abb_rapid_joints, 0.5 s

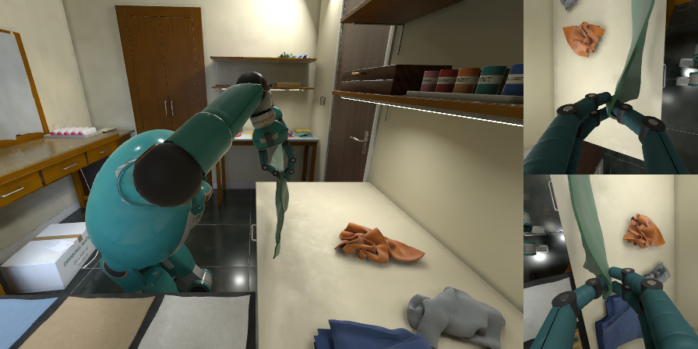R joints 125 81 -55 119 -74 95 -110, 450 -170 1122, 36 15 -92, 93 1 37, 0, tips 0 -11 147, 12 5 147, -12 5 148. L joints 135 94 -70 123 -70 84 -115, 444 206 1120, 40 -21 -89, -91 -6 -40, 0, tips 0 6 147, 12 -7 148, -12 -4 147. Torso joints 397. Base. Camera 432 -778 1347, -6 93 -36, 100 7 1
T_ROB_R: MoveAbsJ [125.0,80.6,-55.3,118.8,-73.6,95.1,-110.2], vmax, fine, tool0;
T_ROB_R: g_MoveTo 0.0;
T_ROB_R: Set_thumb [0.0,-10.8,146.8];
T_ROB_R: Set_index [11.5,5.0,147.1];
T_ROB_R: Set_middle [-11.5,5.0,147.6];
T_ROB_L: MoveAbsJ [135.0,93.7,-70.3,123.1,-69.7,83.8,-114.9], vmax, fine, tool0;
T_ROB_L: g_MoveTo 0.0;
T_ROB_L: Set_thumb [0.0,6.4,146.6];
T_ROB_L: Set_index [11.5,-7.4,147.7];
T_ROB_L: Set_middle [-11.5,-4.5,147.1];
Set_torso [397.3];
Set_base [0.0,0.0,0.0];

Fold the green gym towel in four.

T_ROB_R: MoveAbsJ [126.8,85.2,-55.6,124.1,-71.0,97.7,-108.2], vmax, fine, tool0;
T_ROB_R: Set_thumb [0.0,21.6,126.1];
T_ROB_R: Set_index [11.5,-19.1,133.8];
T_ROB_R: Set_middle [-11.5,-19.5,133.2];
T_ROB_L: MoveAbsJ [138.3,87.4,-70.4,124.7,-69.9,91.8,-109.6], vmax, fine, tool0;
T_ROB_L: Set_thumb [0.0,-9.8,137.9];
T_ROB_L: Set_index [11.5,6.5,141.5];
T_ROB_L: Set_middle [-11.5,7.8,141.2];
Set_base [0.3,-0.1,0.0];
